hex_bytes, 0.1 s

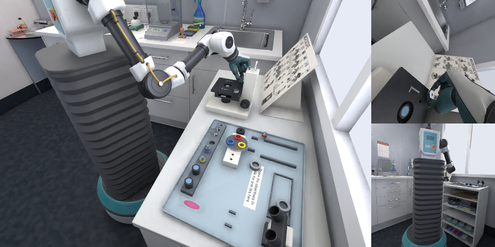R 246 426 814, 35 91 -22, 54 0 84, 7, tips 14 31 124, 15 62 125, 7 44 71, -10 40 63, -21 40 56. Base. Camera 1382, -2 65 76, 100 3 0

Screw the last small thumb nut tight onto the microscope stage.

7F980080790C7FBA32FFF8008008008008008008008008008017FF7EC800800800800800800
